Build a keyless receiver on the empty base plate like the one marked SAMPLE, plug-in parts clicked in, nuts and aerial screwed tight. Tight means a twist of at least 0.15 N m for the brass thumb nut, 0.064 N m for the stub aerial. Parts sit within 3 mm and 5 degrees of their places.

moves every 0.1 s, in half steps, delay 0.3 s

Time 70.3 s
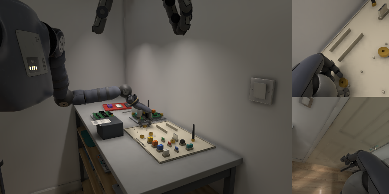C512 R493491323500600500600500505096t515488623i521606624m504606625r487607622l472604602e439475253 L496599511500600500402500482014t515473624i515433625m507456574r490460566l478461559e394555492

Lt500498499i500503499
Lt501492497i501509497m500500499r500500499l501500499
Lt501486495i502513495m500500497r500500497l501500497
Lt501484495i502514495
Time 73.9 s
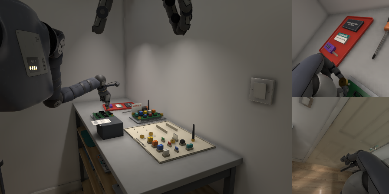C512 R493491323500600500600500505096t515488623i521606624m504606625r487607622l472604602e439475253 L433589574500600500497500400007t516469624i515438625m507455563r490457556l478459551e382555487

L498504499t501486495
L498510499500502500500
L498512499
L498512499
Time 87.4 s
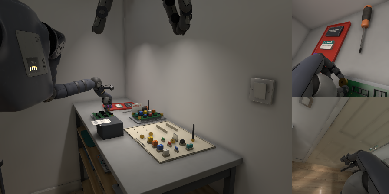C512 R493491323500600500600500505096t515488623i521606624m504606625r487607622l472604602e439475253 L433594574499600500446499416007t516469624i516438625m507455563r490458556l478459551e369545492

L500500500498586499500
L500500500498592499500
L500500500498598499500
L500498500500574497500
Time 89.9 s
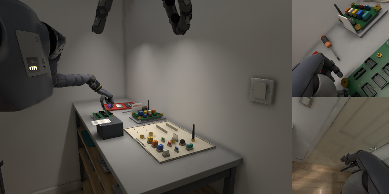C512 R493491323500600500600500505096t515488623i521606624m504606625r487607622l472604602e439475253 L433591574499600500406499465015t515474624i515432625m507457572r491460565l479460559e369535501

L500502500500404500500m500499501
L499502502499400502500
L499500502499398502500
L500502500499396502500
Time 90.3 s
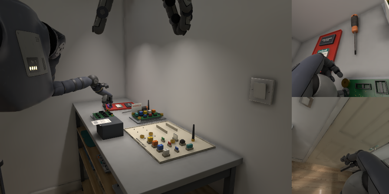C512 R493491323500600500600500505096t515488623i521606624m504606625r487607622l472604602e439475253 L433591574500600500450500413015t515474624i515432625m507457574r491460566l479460559e370547491

L500504500499396502500
L500500500500398503500
L500500500498398503500e605484530
L501502498498400503500
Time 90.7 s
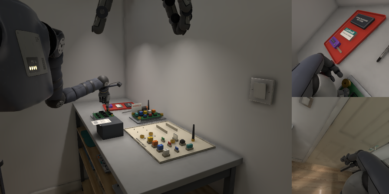C512 R493491323500600500600500505096t515488623i521606624m504606625r487607622l472604602e439475253 L433591574501600500534500406015t515474624i515432625m507457574r491460566l479460559e393557488

L500508500499422502500
L500516497499450502500
L497514498499474502500
L498504499
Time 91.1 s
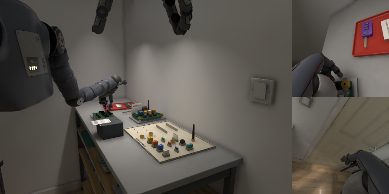C512 R493491323500600500600500505096t515488623i521606624m504606625r487607622l472604602e439475253 L433591574500600501588500453015t515474624i515432625m507457574r491460566l479460559e414553494

hold
Lt500497500i500503500
Lt500489500i501511500
Lt500497499i500504499r500500499
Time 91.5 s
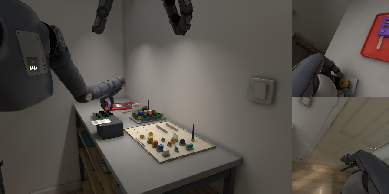C512 R493491323500600500600500505096t515488623i521606624m504606625r487607622l472604602e439475253 L433593574500600500595500469015t515474624i515432625m507457574r491460566l479460559e417551495

Lt501493498i501507498m500500498r500500498l500500498
Lt501489496i501509496m500500497r500500497
Lm500500497r500500497l501500497
L499500502500506500500t501488497i502509497m500500497r499500497
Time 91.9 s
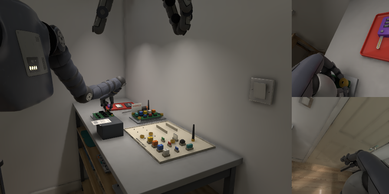C512 R493491323500600500600500505096t515488623i521606624m504606625r487607622l472604602e439475253 L433593574500600500595500469009t515471624i515437625m506456574r491460566l479460559e417551495

L499500502500540500500t501492498i501505499m500500497r499500497l501499498
L499500502498582499500t500494498i500504499m500500497r500500497l500500498
L499500502498602499500t501492499i500505499m500500497l500500498e392528471
L499500502500606500500t501491498i501507498m500500497r500499497l500500498
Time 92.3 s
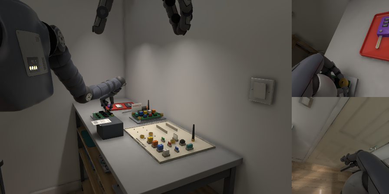C512 R493491323500600500600500505096t515488623i521606624m504606625r487607622l472604602e439475253 L433593574500600500593500463007t515470624i516438624m507456570r490460562l479460556e417552495

L499500502501608498500t501489498i501508498m500500497l500499498
L500500500501608498500t501488496i502509497m500500497r500499498l500499498e388484488
L500500500500608500500m500500497r500499498l500499498
L500500500498608499500m500499498
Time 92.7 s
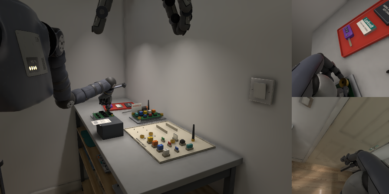C512 R493491323500600500600500505096t515488623i521606624m504606625r487607622l472604602e439475253 L433593574499600500533500405008t515470624i515438625m507456566r490459558l478460553e391557488

L500500500500602497500t500490497i501510497l500499499
L500500500500596497500i501511497r499499499
L500498500500592497500
L500500500500588497500
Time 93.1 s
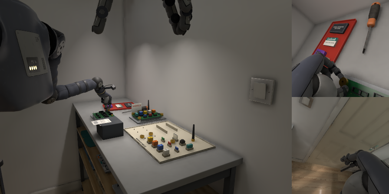C512 R493491323500600500600500505096t515488623i521606624m504606625r487607622l472604602e439475253 L433594574499600500455499411007t516468623i516437625m507455563r490458557l478459551e371547491

L500500500498586499500
L500500500498590499500
L500500500498592499500t500493498i501509497
L501498498501562498500t500497499i500503499
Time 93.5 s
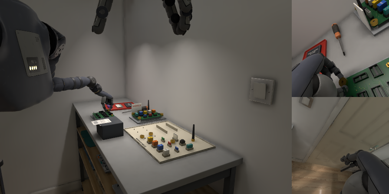C512 R493491323500600500600500505096t515488623i521606624m504606625r487607622l472604602e439475253 L433594574499600500413499452007t515468623i515437625m507455563r490457556l478458551e367539497

L500496500t500501500i500499500
L498496499500504500500t500501500i500497500
Lt500502500i500497500
Li500498500
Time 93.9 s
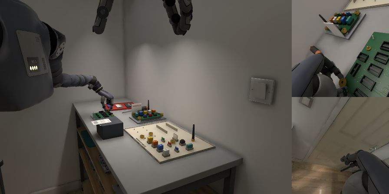C512 R493491323500600500600500505096t515488623i521606624m504606625r487607622l472604602e439475253 L433593574500600500400500503009t515470624i515437625m507455563r489457556l478458551e378533507

L500500500500498500500
L500494500500486500500t500502500i500499500m500501504r500502502l500501501
L500486500500468500500t500502500i500499500m500500506r500502506l501502505
L498488499500444503500t500503500i500499500m500500506r500500505l500501503
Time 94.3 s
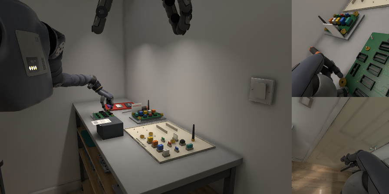C512 R493491323500600500600500505096t515488623i521606624m504606625r487607622l472604602e439475253 L433593574500600500400500502012t515471624i515434625m507455563r489457556l478458551e378533507

L498494499500422500500t500502501m499499504r500500503l501501505
L498498499501412498500m499500502r500500502l501501504e465536451
L500498500500410500500m500500502r500500502
L503500502500410500500m500500502r500500502l500501502e503542462
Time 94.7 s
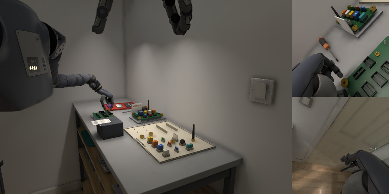C512 R493491323500600500600500505096t515488623i521606624m504606625r487607622l472604602e439475253 L433591574499600500407499463015t515474624i515432625m507455570r490459561l478460555e369535501

L502502501500410500500m500500502r500500502
L500500500500406500500m500500502r500500502l500500501
L500500500500404500500
L500500500502404501500m500500502r500500501
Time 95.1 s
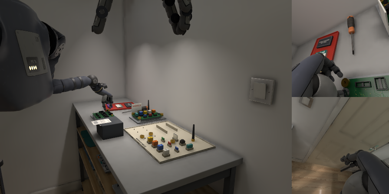C512 R493491323500600500600500505096t515488623i521606624m504606625r487607622l472604602e439475253 L433591574500600500451500413016t515475625i515432625m506456572r490459564l478461559e369545492

L500502500500402503500r500501501
L499502502499402502500m500501501
L500502500499402502500
L500502500498402503500e601492526
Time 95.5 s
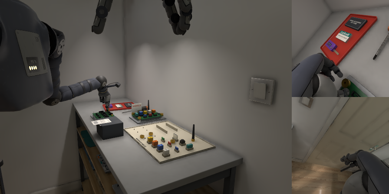C512 R493491323500600500600500505096t515488623i521606624m504606625r487607622l472604602e439475253 L433591574501600501522501402016t515475625i515432625m506456574r490459565l478461559e384554489

L500500500496404502500
L498504499497418500500
L500514497499442502500
L500516497499466502500
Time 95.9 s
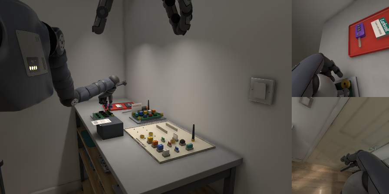C512 R493491323500600500600500505096t515488623i521606624m504606625r487607622l472604602e439475253 L433591574500600501576500435015t515475625i515432625m506457574r490460566l478461559e401555492

L498508499499486502500
hold
L500500500500500500500
Lt500491500i500507501
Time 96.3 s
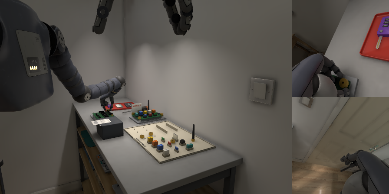C512 R493491323500600500600500505096t515488623i521606624m504606625r487607622l472604602e439475253 L433593574500600500595500469015t515475625i515432625m506457574r490460566l478461559e415551497

Lt501489500i501510501
Lt500497500i500503500
Lt501495498i500502498m500500499r500500499l501500499
Lt501491496i501507496m500500497r500500497l501500497
